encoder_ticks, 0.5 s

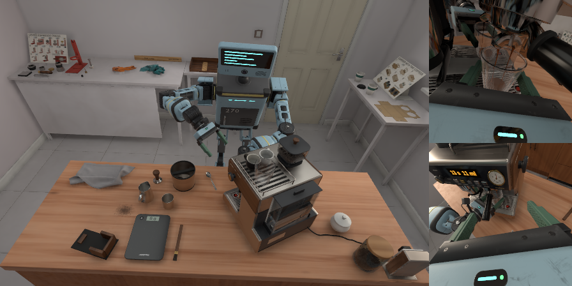R joints 129 43 -90 82 -67 48 -14, 660 -149 295, 52 65 -56, 78 -63 0, 110. L joints 100 6 -91 69 -4 -67 -87, 749 17 124, 99 8 -14, 8 -100 0, 72. Torso joints 444. Base. Camera 1509 -165 1075, -75 0 -66, -3 100 3
3517,2532,1025,2980,1282,2593,1887,110,3191,2120,1016,2829,2001,1286,1060,72,444,0,0,2048

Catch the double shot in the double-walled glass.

3517,2532,1025,2979,1282,2593,1886,110,3191,2120,1016,2829,2002,1287,1060,63,444,0,0,2048
